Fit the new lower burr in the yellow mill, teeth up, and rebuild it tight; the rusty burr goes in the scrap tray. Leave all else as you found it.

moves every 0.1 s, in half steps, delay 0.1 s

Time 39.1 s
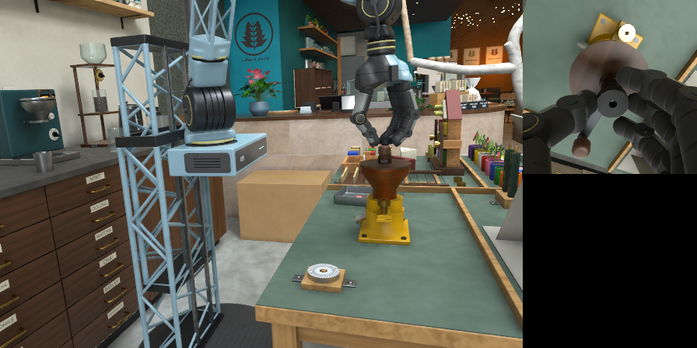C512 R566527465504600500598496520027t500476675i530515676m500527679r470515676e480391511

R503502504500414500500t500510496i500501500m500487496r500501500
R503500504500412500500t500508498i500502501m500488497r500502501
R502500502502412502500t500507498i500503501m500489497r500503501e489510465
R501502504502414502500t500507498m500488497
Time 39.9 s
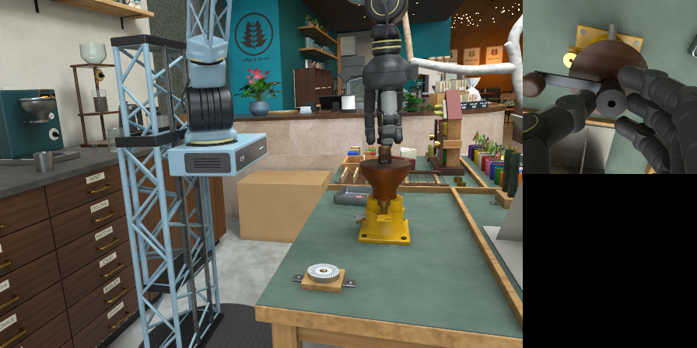C512 R567526465501600504509496599028t500475676i530517677m500526679r470517677e477394500

R500498502500428500500t500511497i500498500m500488497r500499500
R498492502500462502500t500513495i500497499r500498499
R498490502t500514495m500487496r500497499
Rt500512496r500499499
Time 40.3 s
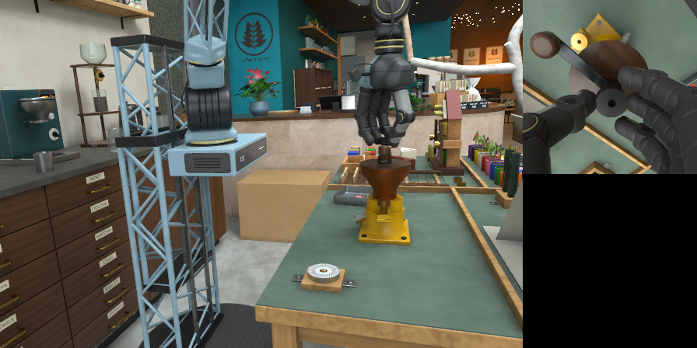C512 R567526465498600503461496592028t500476676i530515676m500527679r470516676e474396495

R498498502t500510497
Ri500501500
Rr500501501
R495492505t500509498
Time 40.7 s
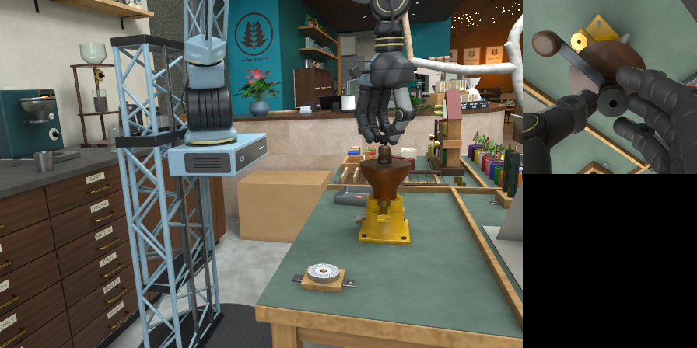C512 R567525465498600503461496592027t500476675i530515676m500527679r470516676e474396495

R484480512502504500500
R465476525500508500500
R441492542500514500500t500508497m500488496
R429522556500520500500t500506498i500501501m500489497r500501500
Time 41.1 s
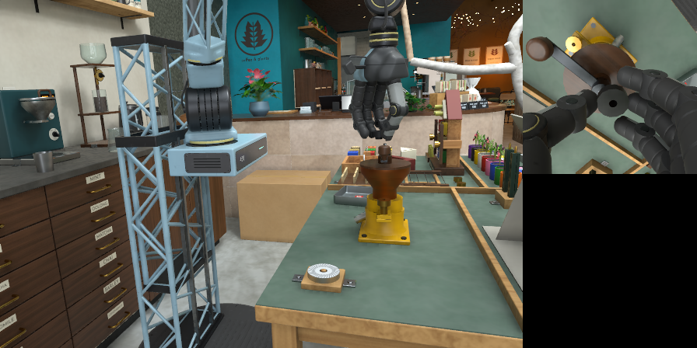C512 R563522468498600504464496593028t500476676i530516676m500527679r470517677e472393501

R425554557500524500500t500505498i500502501
R432580550500528500500t500504499m500489497r500502501
R441596542502530500500
R452604535502530500500m500488496r500501500
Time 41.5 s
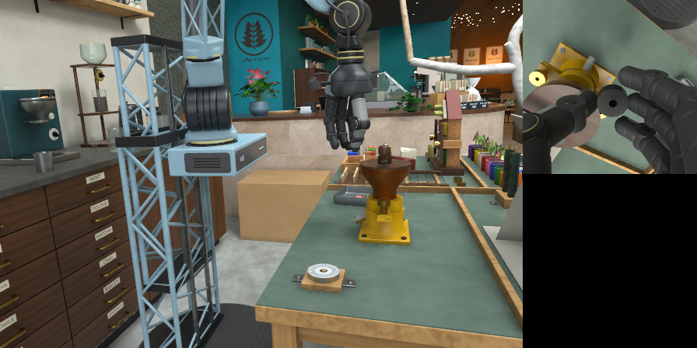C512 R547535481499600504484496599028t500476676i530517677m500527679r470518677e469389513

R462610530500530500500t500505498
R471614522500528500500m500490497
R478612517500526500500t500506498m500489497e553540418
R485600510500520500500t500509497i500499500r500499500e553544420
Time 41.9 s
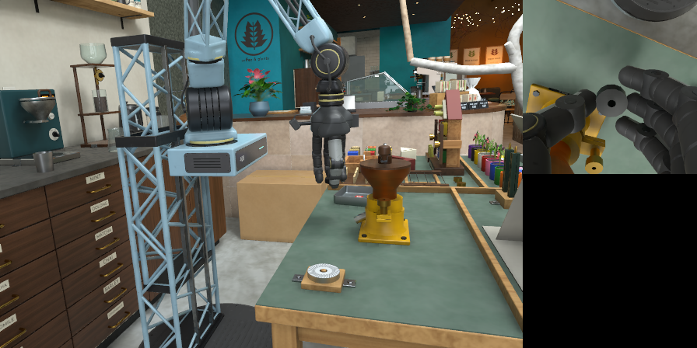C512 R539556486500600504503496600028t500475676i530517677m500526679r470518677e474393503

R493580505500512500500t500512496i500498499m500487496r500497499e553538442
R499552504498506500500e544526470
R498522502i500498499e523510491
Rt500510497m500486496e506500501
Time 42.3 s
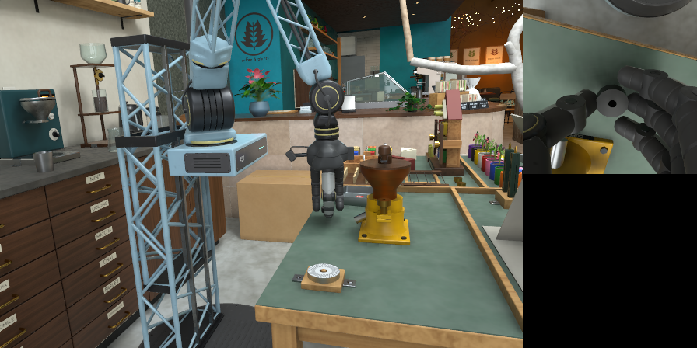C512 R538574488501600504514496599027t500476676i530516676m500527679r470516676e486401489

R500498498500500500500
hold
R500500500
R500504500t500508497i500501500m500486496r500501500
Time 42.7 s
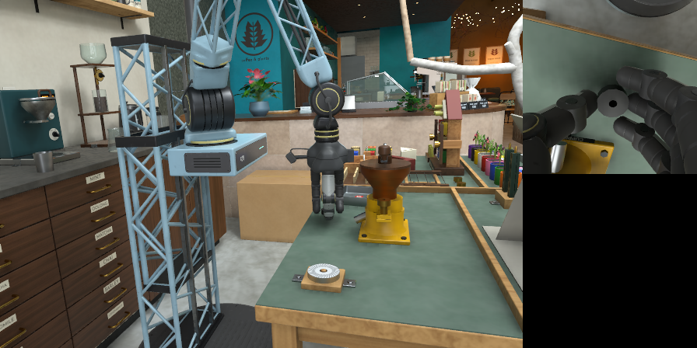C512 R537574487501600504514496599027t500476676i530515676m500527679r470516676e486401489

R504512497
R505520495
R504522497t500509497
R502518500t500510497i500499500m500485496r500499500
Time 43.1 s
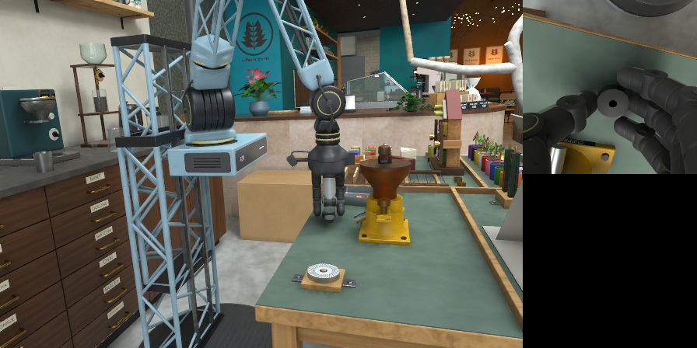C512 R538577487501600504514496599028t500476676i530516676m500527679r470517676e489403487

Rt500511497i500498500r500498500
Rt500513496m500486497
Rt500512496
Rt500511496m500486496
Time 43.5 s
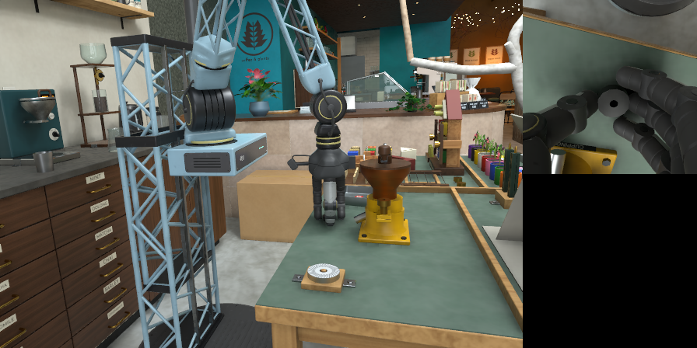C512 R538578487501600504514496599027t500477675i530514676m500528679r470515676e490403487

Rt500506498m500492498
Rt500501500m500499500
Rt500499500i500501500m500501500r500501500
Rt500499500i500502500r500502500
Rt500498500
Rt500498500i500502500m500501500r500502500
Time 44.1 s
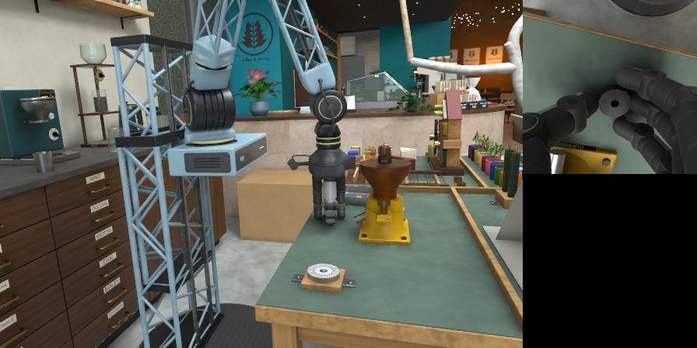C512 R538578487501600504514496599030t500477675i530515676m500530679r470516676e490403487

R500496500t500494500i500505500m500505500r500505500
R500480500t500488501i500513501m500507499r500512501
R500462500t500487501i500516502m500508499r500515502
R498450500t500492501m500503499r500512502
